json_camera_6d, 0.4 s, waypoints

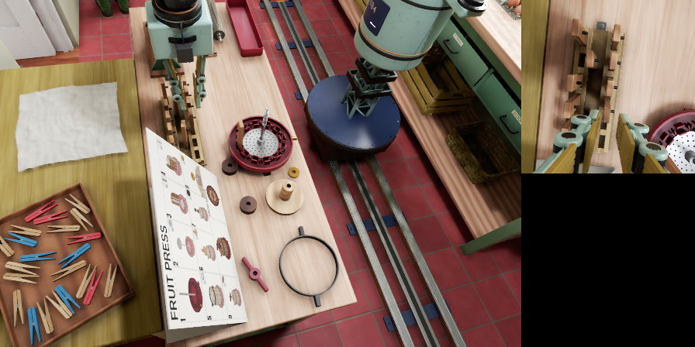R -179 -189 836, -9 49 87, 97 -16 20, 24. Camera 816, 11 -49 -87
{"arm": {"position": [-0.179, -0.189, 0.836], "rotation": [-0.237, -0.856, 0.460, 0.967, -0.163, 0.196], "gripper": 0.024}}

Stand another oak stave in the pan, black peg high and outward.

{"arm": {"position": [-0.187, -0.168, 0.873], "rotation": [-0.238, -0.858, 0.456, 0.965, -0.157, 0.208], "gripper": 0.024}}
